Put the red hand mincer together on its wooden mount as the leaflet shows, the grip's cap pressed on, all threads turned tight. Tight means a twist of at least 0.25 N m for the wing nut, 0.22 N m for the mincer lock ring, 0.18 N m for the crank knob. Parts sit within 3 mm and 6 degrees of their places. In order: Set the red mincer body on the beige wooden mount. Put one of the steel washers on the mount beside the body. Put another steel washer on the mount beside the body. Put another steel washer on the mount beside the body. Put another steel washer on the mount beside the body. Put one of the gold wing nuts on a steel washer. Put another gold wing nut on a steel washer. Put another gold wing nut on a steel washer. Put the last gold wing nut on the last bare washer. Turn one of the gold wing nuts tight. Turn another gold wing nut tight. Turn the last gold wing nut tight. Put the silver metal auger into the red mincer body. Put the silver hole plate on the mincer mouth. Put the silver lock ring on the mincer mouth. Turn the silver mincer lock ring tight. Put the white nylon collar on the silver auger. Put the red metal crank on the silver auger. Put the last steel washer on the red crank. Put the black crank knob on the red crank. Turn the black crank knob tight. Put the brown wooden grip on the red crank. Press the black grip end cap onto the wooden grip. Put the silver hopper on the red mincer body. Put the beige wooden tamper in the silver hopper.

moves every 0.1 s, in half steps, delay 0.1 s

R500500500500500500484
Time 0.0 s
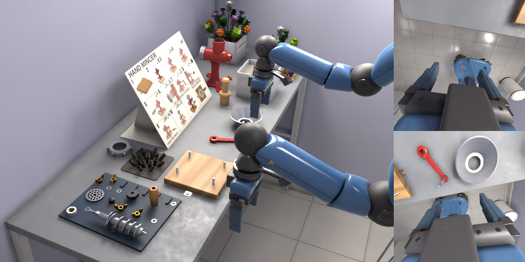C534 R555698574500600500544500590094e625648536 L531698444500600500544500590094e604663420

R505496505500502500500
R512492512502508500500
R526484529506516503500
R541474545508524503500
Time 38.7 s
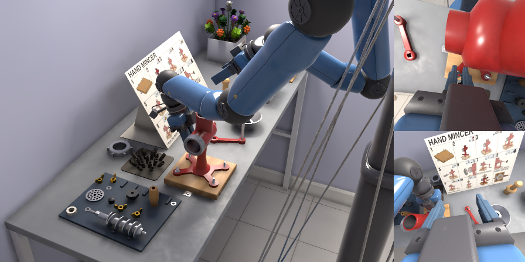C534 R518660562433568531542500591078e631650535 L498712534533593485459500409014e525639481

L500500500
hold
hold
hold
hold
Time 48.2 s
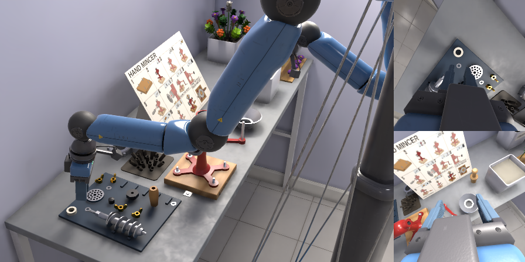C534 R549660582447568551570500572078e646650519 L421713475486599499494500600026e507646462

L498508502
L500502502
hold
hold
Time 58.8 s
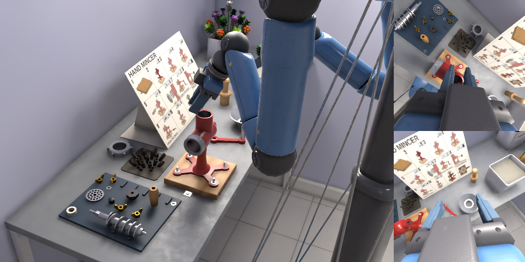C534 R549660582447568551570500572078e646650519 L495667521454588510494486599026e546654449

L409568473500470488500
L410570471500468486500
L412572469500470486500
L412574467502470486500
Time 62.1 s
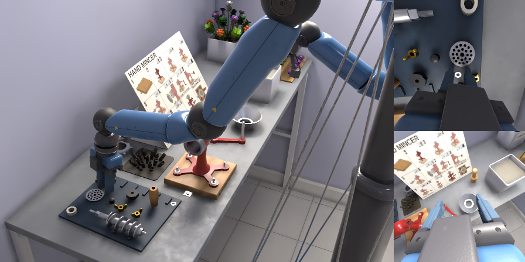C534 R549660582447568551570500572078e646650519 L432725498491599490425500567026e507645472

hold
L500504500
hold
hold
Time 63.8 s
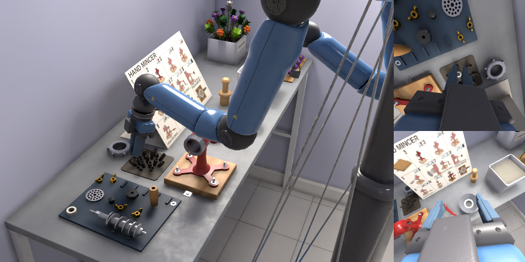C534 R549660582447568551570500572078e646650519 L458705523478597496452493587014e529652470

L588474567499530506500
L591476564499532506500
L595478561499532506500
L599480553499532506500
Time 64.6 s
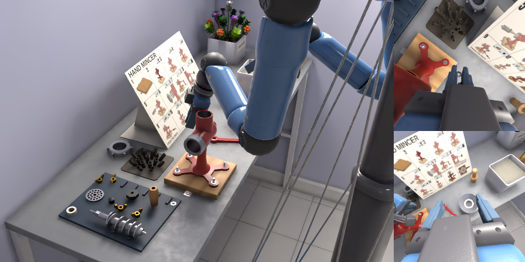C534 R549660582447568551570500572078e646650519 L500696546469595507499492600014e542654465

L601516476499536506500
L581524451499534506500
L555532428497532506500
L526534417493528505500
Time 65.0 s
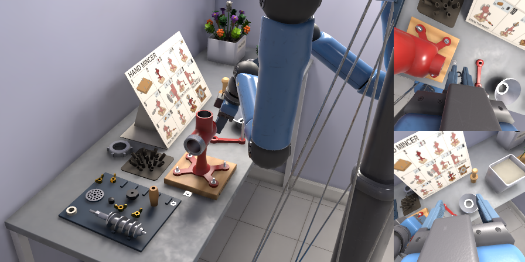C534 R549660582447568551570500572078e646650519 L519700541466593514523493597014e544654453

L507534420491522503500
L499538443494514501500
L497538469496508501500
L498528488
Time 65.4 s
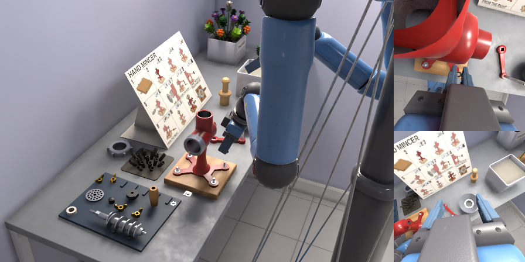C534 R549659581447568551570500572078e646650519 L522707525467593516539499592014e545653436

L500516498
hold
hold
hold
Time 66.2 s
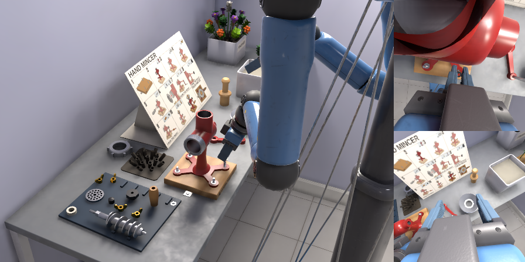C534 R549660582447568551570500572078e646650519 L522712523466593515540500591014e545652435

L500512500500502498500
L500512500
L500510500
L498508500
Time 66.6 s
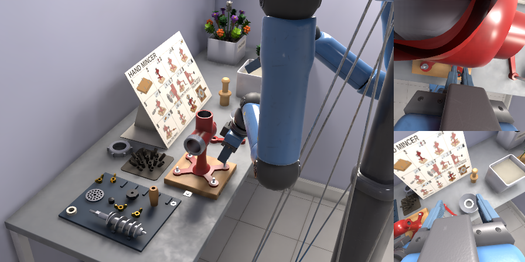C534 R549660582447568551570500572078e646650519 L522714523467593515541499591014e545652435

L496506501
L496508501
L500508500
L500506500
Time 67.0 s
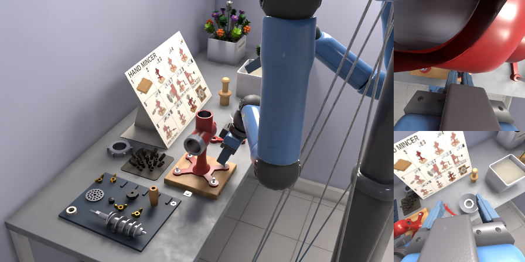C534 R549660582447568551570500572078e646650519 L521716523467593515541499591014e546652435

L500506500
hold
hold
hold
L500504500
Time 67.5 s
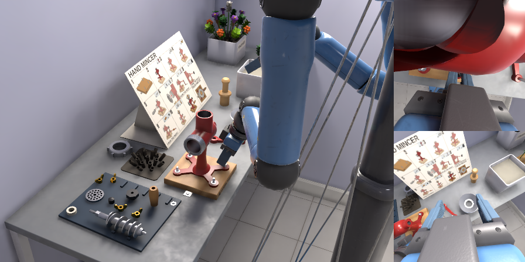C534 R549660582447568551570500572078e646650519 L521717524467593515541499591014e545652435

L500510500
L500512500
L500508500
L500504500
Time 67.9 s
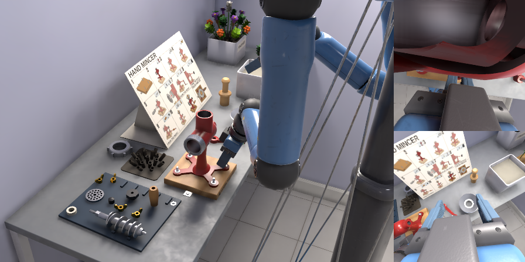C534 R549660582447568551570500572078e646650519 L521719524467593515541499591014e545652435

hold
hold
L500500500500500500510
L500500500500500500508
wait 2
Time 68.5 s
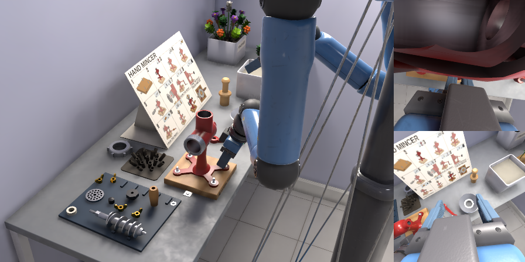C534 R549660582447568551570500572078e646650519 L521719524467593515541499591024e545652436

hold
hold
hold
hold
L500486498
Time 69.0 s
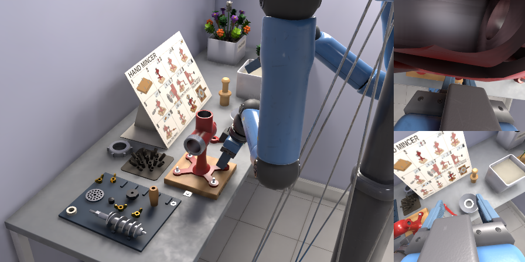C534 R549660582447568551570500572078e646650519 L521719524467593516541499591022e545652436

L503470496500500500505
L518460489498498498500
L538458476499496496500
L554476454499490496500
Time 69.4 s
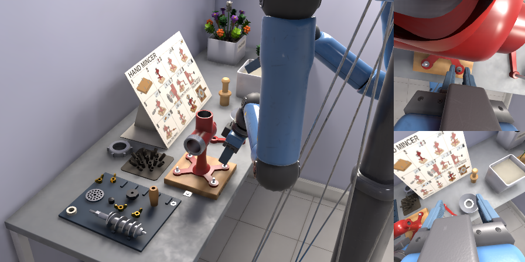C534 R549660582447568551570500572078e646650519 L526711521469594515540499592022e544652432

L554500432497482495500
L521512410497470493500
L482514400499458494500
L446514408499452496500
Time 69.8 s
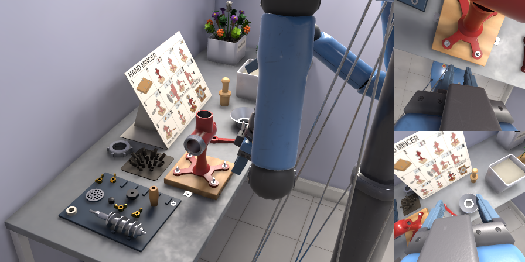C534 R549660582447568551570500572078e646650519 L530712502470595506519499598027e541647419

L424512420498452498500
L418510434500454500500
L417508441500456502500
L415508441499458504500
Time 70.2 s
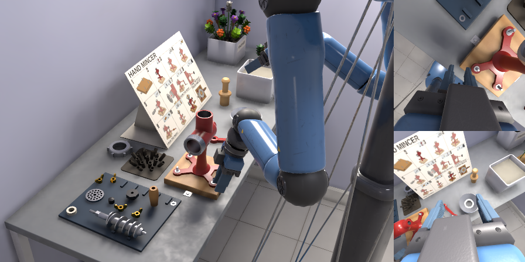C534 R549660581447568551570500572078e646650519 L513715486471596496483499599027e560645417

L413508441499460506500
L409508438497462506500
L403508435497462506500
L396506440497462506500
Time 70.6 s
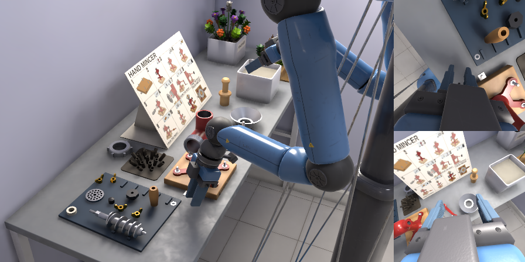C534 R549660582447568551570500572078e646650519 L494717473471595486454499589027e573647433

L393504448495464505500
L392498464493470505500
L394490488493476505500
L409484511495480503500
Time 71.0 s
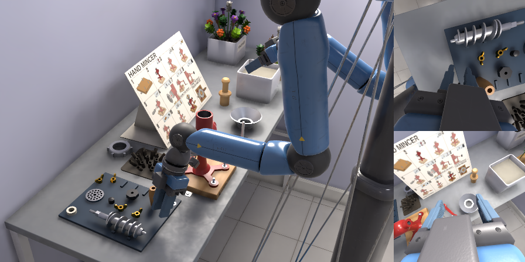C534 R549660582447568551570500572078e646650519 L474717465473593477436500577027e565652446

L435484524498488502500
L460488524500494502500
L479492517500496502500
L490494511
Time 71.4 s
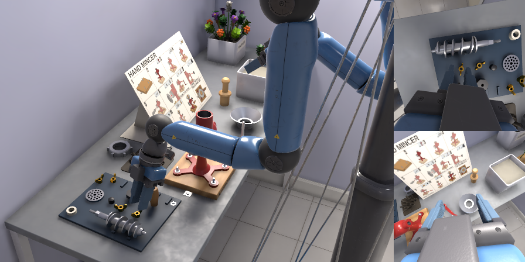C534 R549660582447568551570500572078e646650519 L461714469474593474430500571027e550654452

hold
hold
hold
hold
hold
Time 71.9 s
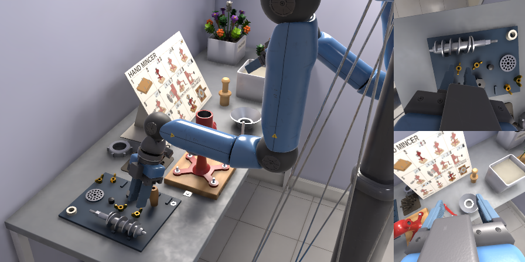C534 R549660582447568551570500572078e646650519 L460714470473593473429500571027e548654453

L500510500
L500520500
L498528500
L498534500
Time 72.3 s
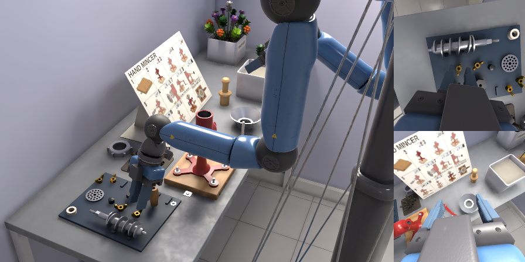C534 R549660582447568551570500572078e646650519 L460716470473593473429500571027e548654453

L500532500
L500526500
L500518500
L500508500
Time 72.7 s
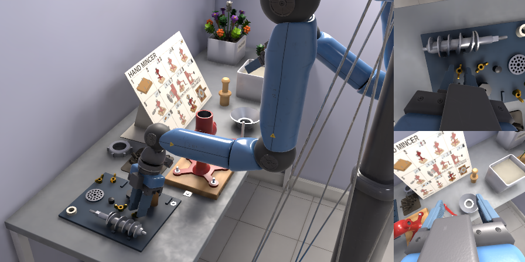C534 R549660582447568551570500572078e646650519 L460723470473593473429500571027e547654453

hold
hold
L500500500500498500473
hold
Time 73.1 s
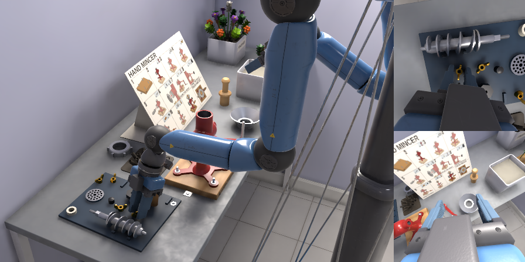C534 R549660582447568551570500572078e646650519 L460724470473593473429500570027e547654454

hold
hold
hold
hold
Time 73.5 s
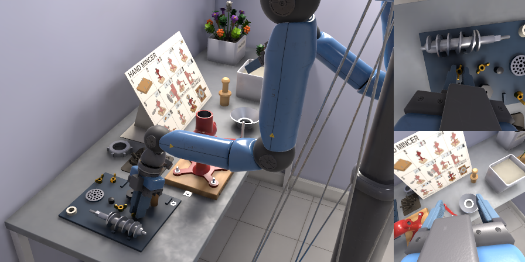C534 R549660582447568551570500572078e646650519 L460724470474593473429500570015e547654454

hold
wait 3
L500486500
L502468500
L509446497500502500500
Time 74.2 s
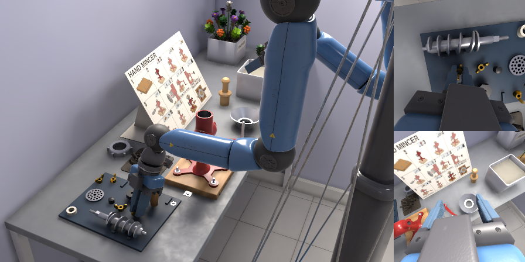C534 R549660582447568551570500572078e646650519 L460721470474593473429500570015e547654453

L522430491
L546424489500506498500
L570424491500508498500
L584428504500512498500
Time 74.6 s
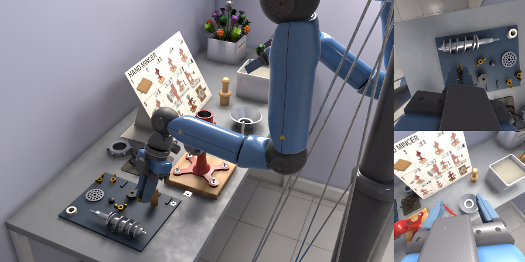C534 R549660582447568551570500572078e646650519 L469705469473593475432500573015e557653448

L588432517502514498500
L591438527502516498500
L594444534503518496500
L595450536503520496500
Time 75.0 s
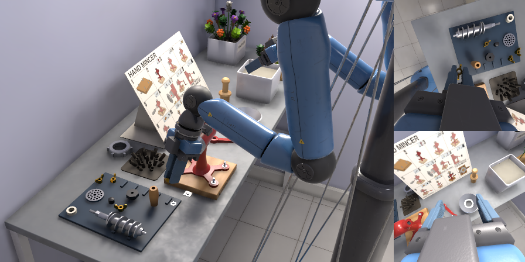C534 R549660582447568551570500572078e646650519 L487692473471593479440499580015e566651440

L595456536501524496500
L594468534501526496500
L590478533500526498500
L583498538500530500500
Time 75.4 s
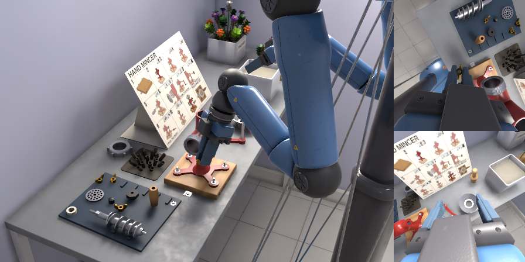C534 R549660582447568551570500572078e646650519 L508683481469594485456500590015e564646423

L573526549500536500500
L553550558500536502500
L522574564500530502500
L492582561500522502500
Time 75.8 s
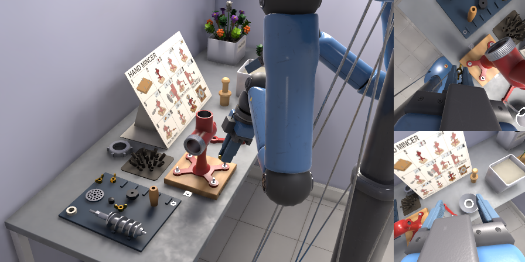C534 R549660581447568551570500572078e646650519 L521690492464593493480500598015e547646416

L471576550500514502500
L468564533500508502500
L477554518502504500500
L487542508502502500500
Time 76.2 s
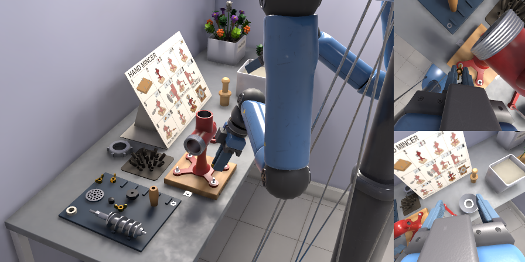C534 R549660582447568551570500572078e646650519 L515707501463593496489500599015e549649425

L494524501
L498510500
hold
hold
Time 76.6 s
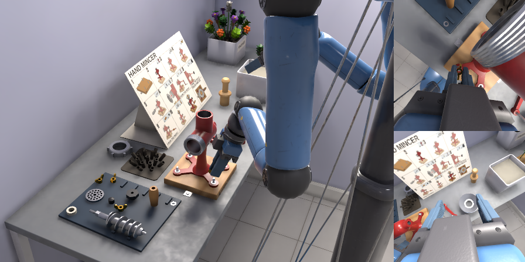C534 R549660582447568551570500572078e646650519 L514711502463593496489500599015e549649425

hold
hold
L500500500
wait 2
L502506500500502500500
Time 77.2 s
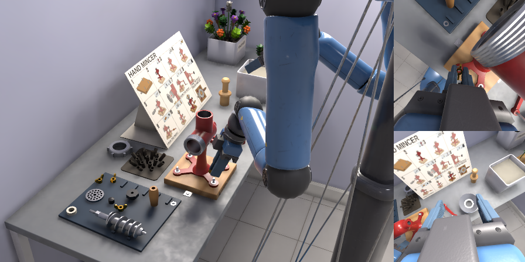C534 R549660582447568551570500572078e646650519 L514711502463593496489500599015e549649425

L502512502
L500512502
L500510500
L498510500
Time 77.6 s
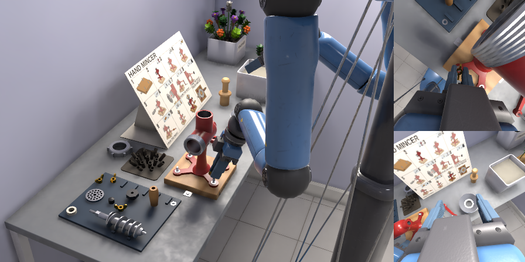C534 R549660582447568551570500572078e646650519 L515713502463593496490500600015e549650426

L496508499
L498506500
L500508500
L500510500
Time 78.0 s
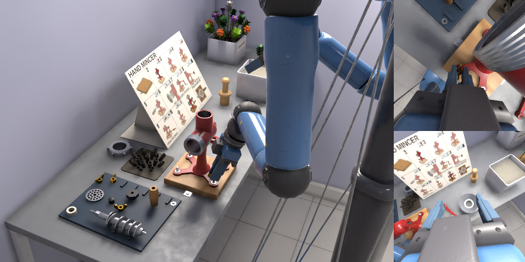C534 R549660582447568551570500572078e646650519 L514715502463593496490500600015e549650426

L500512500
L500510500
L500506500
L500504500
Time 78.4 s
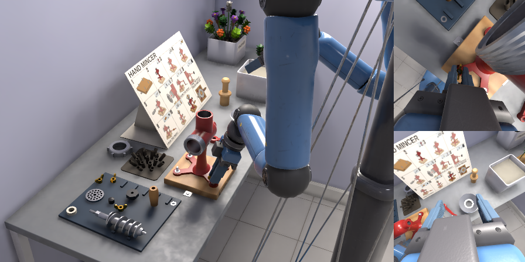C534 R549660582447568551570500572078e646650519 L514717502463593496490500600015e549650426

hold
hold
L500504500500500500510
L500504500500500500508
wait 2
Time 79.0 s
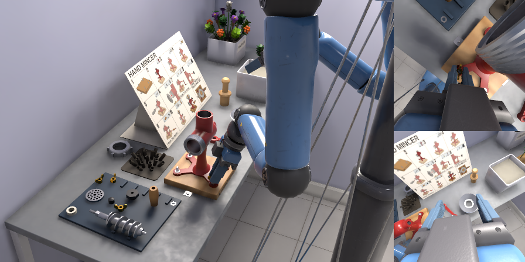C534 R549660582447568551570500572078e646650519 L514717502462593496490500600017e549650426

hold
hold
hold
hold
L500484498
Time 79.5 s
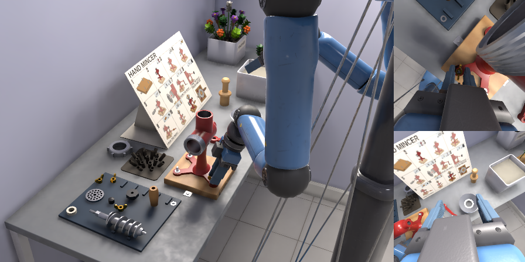C534 R549660582447568551570500572078e646650519 L514718502463593496490500600023e549650426

L499468496500502500504
L487452482498514498500
L476442463498528498500
L469450456500538498500
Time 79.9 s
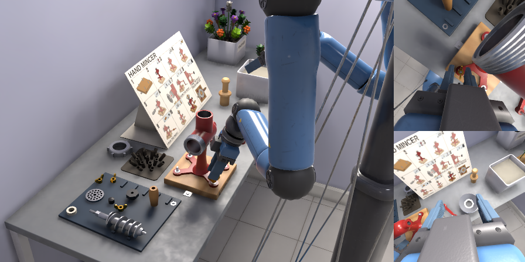C534 R549660582447568551570500572078e646650519 L512709499464593499498500600027e551649424

L463464453499544496500
L456476462499546496500
L444486483498548498500
L434494497498550498500
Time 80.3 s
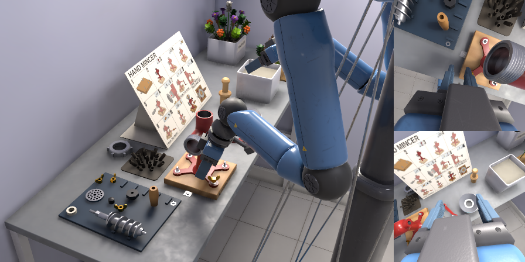C534 R549659581447568551570500572078e646650519 L501702490469594512535500594027e572644423

L419504511500554500500
L406516519500560500500
L399522524498562500500
L396526527498562500500
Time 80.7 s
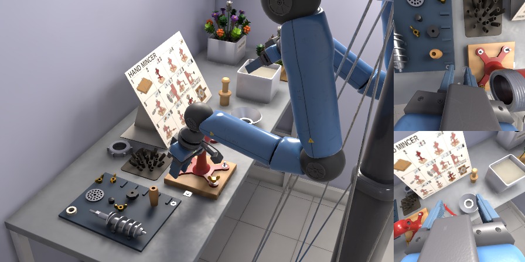C534 R549660582447568551570500572078e646650519 L485704493476595522567499574027e571649439

L396526529500564500500
L396524529502564500500
L400522530502562502500
L402522530502562502500
